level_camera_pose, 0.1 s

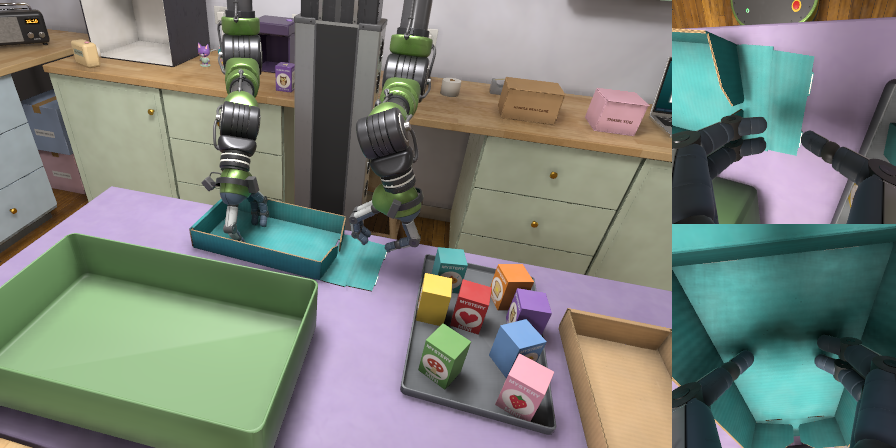R -154 561 771, 19 98 -5, 30 -1 95, 65, tips 0 -41 141, 12 43 140, -12 40 142. L 110 521 691, -23 97 7, 93 24 -29, 33, tips 0 25 130, 12 -24 130, -12 -24 130. Base. Camera 577, 3 57 82, 100 -6 0
R461640443519598495530499595065t500500500i500500500m500500500 L527630423477597507593524471033t500500500i500500500m500500500 B500500500

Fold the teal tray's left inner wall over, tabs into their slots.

R461643443520598494531499595063t500499500i500494504 L527630422477597507593524471034t500501499
